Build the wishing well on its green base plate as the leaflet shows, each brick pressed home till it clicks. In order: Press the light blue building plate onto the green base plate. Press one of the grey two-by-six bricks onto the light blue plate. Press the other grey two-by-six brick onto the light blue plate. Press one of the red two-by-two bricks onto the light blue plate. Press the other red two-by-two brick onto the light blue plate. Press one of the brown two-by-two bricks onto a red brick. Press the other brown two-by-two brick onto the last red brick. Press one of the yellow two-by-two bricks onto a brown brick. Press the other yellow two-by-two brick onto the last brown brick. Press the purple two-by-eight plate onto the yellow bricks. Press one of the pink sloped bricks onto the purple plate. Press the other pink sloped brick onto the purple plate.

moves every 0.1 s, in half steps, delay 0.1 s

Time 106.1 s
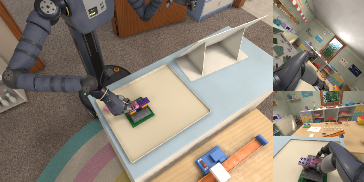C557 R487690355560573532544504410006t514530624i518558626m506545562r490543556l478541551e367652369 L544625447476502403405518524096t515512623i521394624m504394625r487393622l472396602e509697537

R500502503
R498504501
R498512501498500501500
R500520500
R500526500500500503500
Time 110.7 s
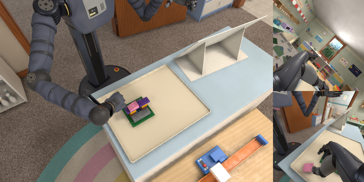C557 R462693361470589534571497571029t515516624i515577625m506544574r490540566l479539560e394651364 L544625447476501403405518524096t515512623i521394624m504394625r487393622l472396602e510698537

R494514505494470499500
R496512505494476499500
R498510504496480501500
R497510502498488501500
R497508502500494500500
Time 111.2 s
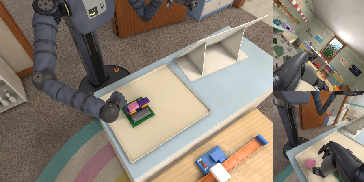C557 R461697362464591521549500587029t515516624i515577625m506544574r490540566l479539560e400651364 L544625447476501403405518524096t515512623i521394624m504394625r487393622l472396602e510698537

R498506501
hold
hold
hold
hold
R491520505t500505500i500496500
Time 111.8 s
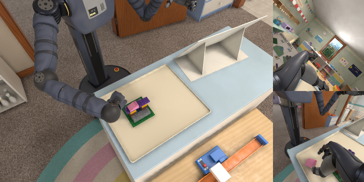C557 R460698362463591520547500588029t515516624i515577625m506544574r490540566l479539560e401652365 L544625447476502403405518524096t515512623i521394624m504394625r487393622l472396602e510698537

R483538508
R483540508t500505500i500496500
R486534505499500498500t500504500i500496500
R489526506t500504500i500496500
R492516503t500504500i500496500
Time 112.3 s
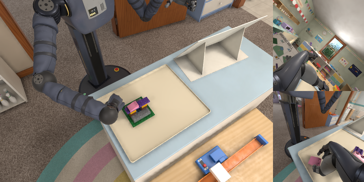C557 R457707364463591519547500588020t515522625i515572625m506544574r490540566l479539560e397655366 L544625447476502403405518524096t515512623i521394624m504394625r487393622l472396602e510698537

Rt500504500i500496500
Rt500505500i500496500
Rt500505500i500496500
Rt500505500i500496500
Rt499500500i500495500
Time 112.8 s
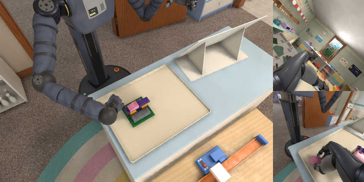C557 R456708364464591519547500588011t515528625i516566625m506544574r490540566l479539560e396656366 L544625447476502403405518524096t515512623i521394624m504394625r487393622l472396602e510698537

Rt500499500i500495500
Ri500495500
Ri500494500
Ri500494500
Rt500505499i500496499
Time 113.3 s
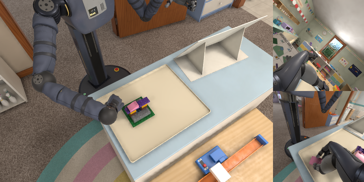C557 R456708364464591519547500588009t515528625i516560626m506544574r490540566l479539560e396656366 L544625447476501403405518524096t515512623i521394624m504394625r487393622l472396602e510698537

Rt500511497i501492496m500500498r500500498l500500498
Rt501516495i502488494m500500497r500500497
Rt500510497i501492497m500500497r500500497l501500497
R501494502500502500500t500507498i501494498m500500497r500500497
R501488502500506500500m500500497r500500497l501501497
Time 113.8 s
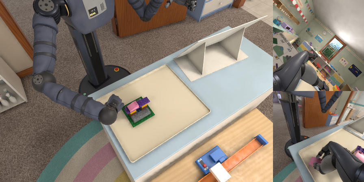C557 R456708364464591519547500588007t515530624i516559625m506544571r490540563l479539557e396656366 L544625447476502403405518524096t515512623i521394624m504394625r487393622l472396602e510698537

R503484500500516500500m500500497r500500497
R504482499500524500500m500500497r500500497l500500498
R506480498500530500500m500500497r500501498l500500498
R508480497498534501500e468486497
R510478497498536501500m500500497r500501499l500501499
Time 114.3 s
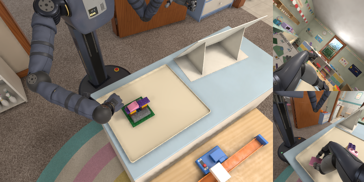C557 R458703364468591526564501577007t515530624i516559625m507544567r490540559l479540553e391655365 L544625447476502403405518524096t515512623i521394624m504394625r487393622l472396602e510698537

R510478497500536500500
R510480497500536500500r499501499l500501499
R512480499499538498500
R513480500499538498500
R513480497500536500500
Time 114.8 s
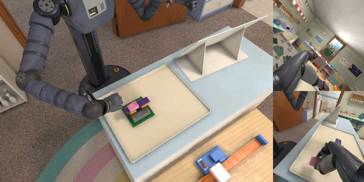C557 R461697364479591535587501550007t515530624i516559625m507544564r490542558l478541552e382652365 L544625447476502403405518524096t515512623i521394624m504394625r487393622l472396602e509697537

R515480496500536500500
R514480499500536500500
R516480501500536500500
R516478498497536500500
R517478499497536500500e474478500
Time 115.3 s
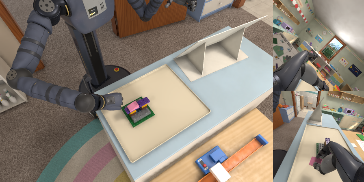C557 R466692364491591540599502517007t515530624i516559625m507544564r490542558l478541552e374650366 L544625447476501403405518524096t515512623i521394624m504394625r487393622l472396602e509697537

R519480498500536500500e477480500
R520480500500536500500
R520478500500536500500
R522478498500538500500
R524480499499538498500
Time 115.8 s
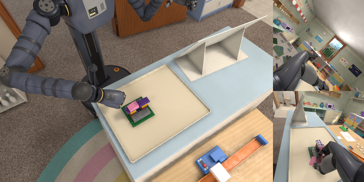C557 R472686363505592540598502482007t515530624i516559625m507544564r490542558l478541552e369645366 L544625447476501403405518524096t515512623i521394624m504394625r487393622l472396602e510698537

R526480500497536500500
R526478500498536501500
R530478500500536500500
R533480500500536500500
R536480500500536500500
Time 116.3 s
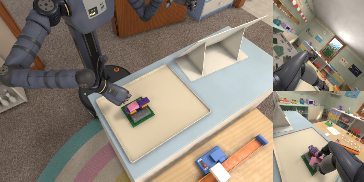C557 R480680363518592535586502450007t515530624i516559625m507544564r490542558l478541552e370643365 L544625447476502403405518524096t515512623i521394624m504394625r487393622l472396602e510698537

R538482501500538500500
R546486500498538501500
R550494499498536501500
R550512499500532500500t500508498i501493498r500501499
R544530499500528500500t501507498i501494498
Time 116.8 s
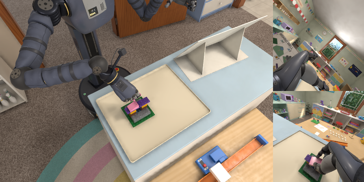C557 R493677362528592526564502423007t515530624i516559625m507544564r490542558l478541552e381645363 L544625447476502403405518524096t515512623i521394624m504394625r487393622l472396602e510698537

R530542500498522501500
R516544501497514500500
R506534501499508498500
R500520500
R500510500
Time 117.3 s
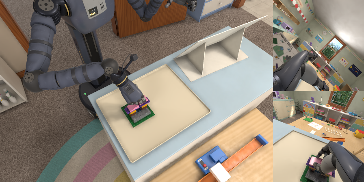C557 R499687362532592521552501414007t515530624i516559625m507544564r490542557l478541552e390652364 L544625447476502403405518524096t515512623i521394624m504394625r487393622l472396602e510698537

hold
hold
hold
hold
R496504501500504500500e497498500
R494508499499508498500e494498499
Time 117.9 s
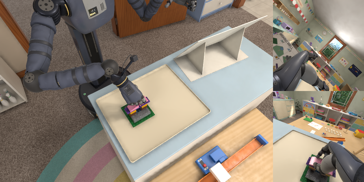C557 R499688362532592521551501414007t515530624i516559625m507544564r490542557l478541552e390652365 L544625447476502403405518524096t515512623i521394624m504394625r487393622l472396602e510698537

R497508500
R497504500
hold
R496502501
R496502498
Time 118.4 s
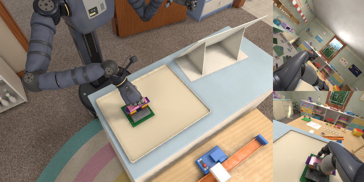C557 R498689362533592519549501413007t515530624i516559625m507544564r490542557l478541552e389652365 L544625447476502403405518524096t515512623i521394624m504394625r487393622l472396602e510698537

R499500496
R499500498
R498502501
hold
R501504502t500508498i501493498
R501512502t500507498i501494498
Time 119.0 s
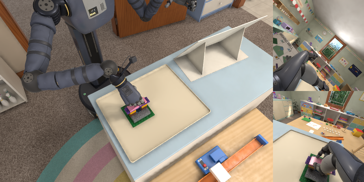C557 R497689361533592519549500413007t516530624i516559625m507544564r490542557l478541552e388652365 L544625447476501403405518524096t515512623i521394624m504394625r487393622l472396602e510698537

R503520500500500503500t500508498i501493498
R503528500t500510498i501491498m500500499
R501536502t500512497i501490497l500501499
R501544502501500504500t500514496i501489496m500501499r500501499
R501550502501500507500t501515496i502488495
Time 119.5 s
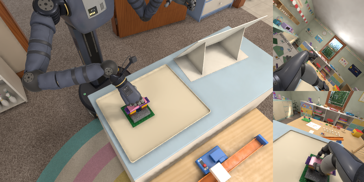C557 R498690361534592518549499413007t516529624i516558625m507544564r490542557l478541552e389653365 L543624448476501403405518524096t515512623i521394624m504394625r487393622l472396602e510698537

R498552501t501517495i502486495
hold
hold
R500526500505500504500
R498504501506500501500
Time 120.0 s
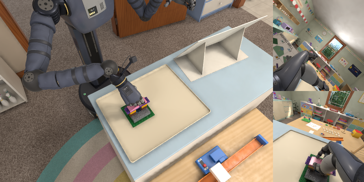C557 R498690361534593517549499413008t517529624i516558625m507545563r490543556l478542551e389653365 L543624448476501403405518524096t515512623i521394624m504394625r487393622l472396602e509698537

R500500500
R500500503
R500500503
Rt500514496i502488495m500500499
Rt500509498i501493497r500500499
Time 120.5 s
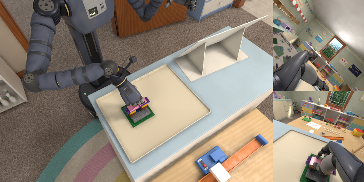C557 R498689362533592519549500413007t516529624i516559625m507545563r490543556l478542551e389653365 L544625447476501403405518524096t515512623i521394624m504394625r487393622l472396602e510698537

Rt500507498i501494498m500499500
Rm500499501r500500501
Rl501499501
Rm500500501
R502510499501502502500
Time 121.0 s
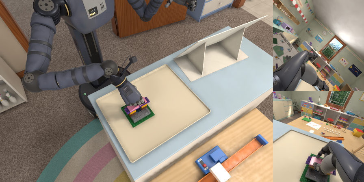C557 R498689362533592519549500413007t516529624i516559625m507544563r490543557l478541552e389653365 L544625447476501403405518524096t515512623i521394624m504394625r487393622l472396602e510698537

R502518499500502503500
R500526500t501509498
R500534500500500503500t501511498i501493498r500500499
R500542500501500504500t500513497i501491497l500501499
R500550500501500507500t500514497i501490497m500501499
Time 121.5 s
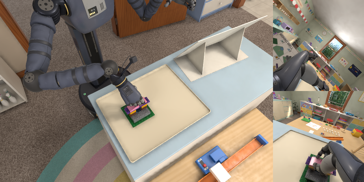C557 R498690361534592518548499412008t516528624i516558625m507544564r490543557l479541552e389654365 L543624448476501403405518524096t515512623i521394624m504394625r487393622l472396602e510698537

R500558500t500516496i501488496
R500564500t500518495i502487495
hold
hold
R500564500502502509500
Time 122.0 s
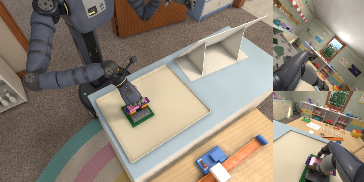C557 R498690361534593517549498413008t517528624i517557624m507545563r490543556l478542551e390654365 L543624448476501403405519524096t515512623i521394624m504394625r487393622l472396602e509698537

hold
hold
R500564500503500508500
hold
hold
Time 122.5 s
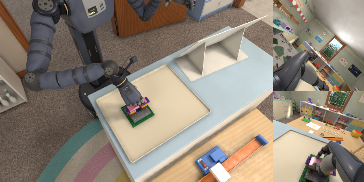C557 R498690361533593517549498413008t517527624i517557624m507545563r490543556l478542551e390654365 L543624448476501403405519524096t515512623i521394624m504394625r487393622l472396602e509698537

R498532501505502504500e497498500
R498504501506502501500
R500500500
R500500500
R498500501
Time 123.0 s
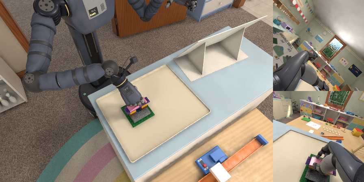C557 R498690361533592519548501412008t516529624i517558625m507545563r490543556l478542551e389653365 L544625447476502403405518524096t515512623i521394624m504394625r487393622l472396602e510698537

Rt500514496i501488496r500500499
Rt500509498i500493498
Rt500508498i500494498
Rt500509498i501493498
Rt500507498i501494498
Rm500499501r500500501
Rl500499501
R500506500
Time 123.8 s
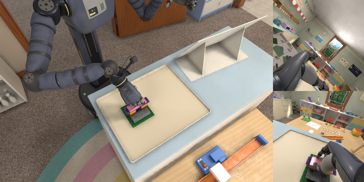C557 R498690361533592519548500412007t515529624i516559625m507545563r490543556l478542551e389652365 L544625447476501403405518524096t515512623i521394624m504394625r487393622l472396602e510698537

R500516500498502501500
R500524500500504503500t500509498i501494498
R500532503501502504500t500511498i501493498
R500542500499500506500t500513497i501491497
R500550500t501514496i502490496m500501499r500500499l501501499
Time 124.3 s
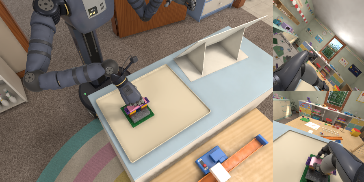C557 R498690361534593516546499411007t516528625i516558625m507544564r490543557l478541552e390653365 L543624448476501403405518524096t515512623i521394624m504394625r487393622l472396602e510697537

R498560501501500507500t501516495i502488496
R501568502t501518495i502487496
R501572502t500518495
hold
hold
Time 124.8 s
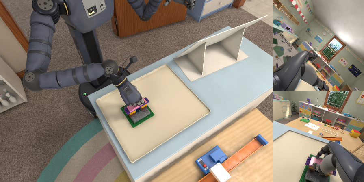C557 R498690361534593515547497412008t517528624i518557625m507545563r490543556l479542551e390654365 L543624448476501403405519524096t515512623i521394624m504394625r487393622l472396602e509698537

hold
R501536502505502506500
R500506503507502502500
R501500502506500501500
Ri501487495
R500498503t500514496i500489495
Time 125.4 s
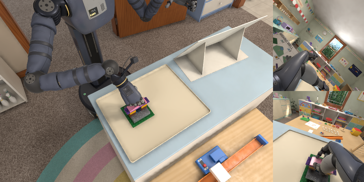C557 R498690361533593518546501411007t516529624i517558625m507545563r490543556l479542551e390654365 L544625447476502403405518524096t515512623i521394624m504394625r487393622l472396602e510698537

Rt500509498i500493497
Rt501507498i501494498
Ri501494498m500499501r499500501l500500501
hold
Rl500499501
R500502500
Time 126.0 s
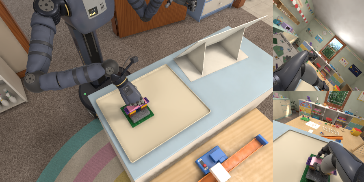C557 R498690361533593518546500411007t515530624i516559625m507544563r490543557l478542552e390653365 L544625447476502403405518524096t515512623i521394624m504394625r487393622l472396602e510698537

R498510501
R498518501500498503500
R500526503t501509498i501492498
R500534503499500506500t500510498i501490497r500500499
R498540501t500511497i501488496l500501499e504506502
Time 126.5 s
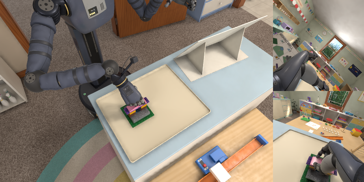C557 R498691362533593517547499412007t516530624i516560625m507544564r489543557l478541552e390654365 L544625447476501403405518524096t515512623i521394624m504394625r487393622l472396602e510697537

R498546501t501513497i502487496m500501499
R498556501501500507500t501515496i502486495
R498562501t501516495
R498564501i502486495
R497564502505502509500
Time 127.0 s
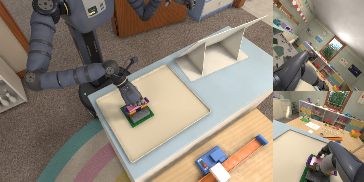C557 R498691361533593515547497412008t516529624i516558625m507545563r490543556l478542551e390654365 L543624448476501403405519524096t515512623i521394624m504394625r487393622l472396602e509698537

hold
hold
hold
R498530501506500505500t499514496i501490496m500499501l500499500
R498502501508500501500t499501500i500504500m500498503r500500503l501498503
R500496503t499485501i499520501m499500506r500498508l501498506
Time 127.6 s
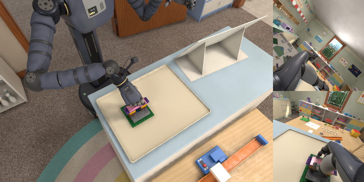C557 R498691361533593516547499412007t517529624i516559625m507545563r490543556l478542551e390654365 L543625448476501403405518524096t515512623i521394624m504394625r487393622l472396602e509698537

R498492504t499480500i499526501m499499507r500499506l501498507
R495486506t499478500
R489480509t499490499m500500505r500500502
R473476518t500497500m500500504r500500502l501500502
R458472530t500501500
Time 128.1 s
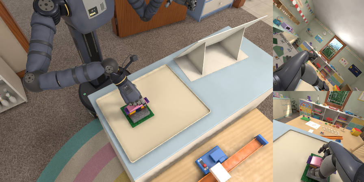C557 R497688363533593518547501412041t515508624i515584626m506543571r490541563l478539558e389653365 L544625447476501403405518524096t515512623i521394624m504394625r487393622l472396602e510698537

R443470544r500500501e453478498
R433470554r500499501e446474499
R435474553
R443480544
R454486535
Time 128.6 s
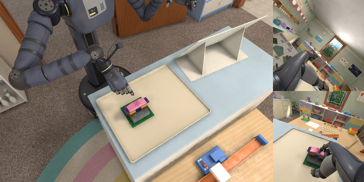C557 R481680375533593518547500412040t515509624i515585626m506543574r490540566l479539560e377648365 L544625447476501403405518524096t515512623i521394624m504394625r487393622l472396602e510698537

R464490528
R475494520
R486498511
R494500505
hold
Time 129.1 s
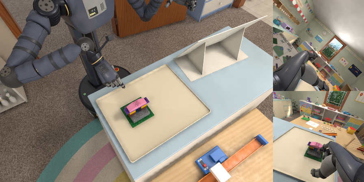C557 R473677381533593518547501412040t515509624i515585626m506543574r490540566l479539560e370645366 L544625447476501403405518524096t515512623i521394624m504394625r487393622l472396602e510698537

hold
hold
hold
hold
hold
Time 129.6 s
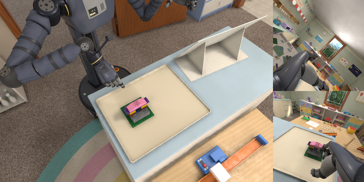C557 R472678381533593518547501412040t515509624i515585626m506543574r490540566l479539560e370645366 L544625447476502403405518524096t515512623i521394624m504394625r487393622l472396602e510698537

hold
hold
hold
hold
hold
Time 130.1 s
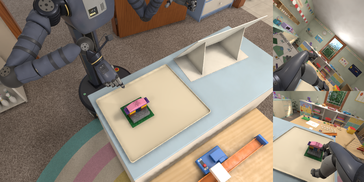C557 R472678381533593518547501412040t515509624i515585626m506543574r490540566l479539560e370645366 L544625447476502403405518524096t515512623i521394624m504394625r487393622l472396602e510698537

done
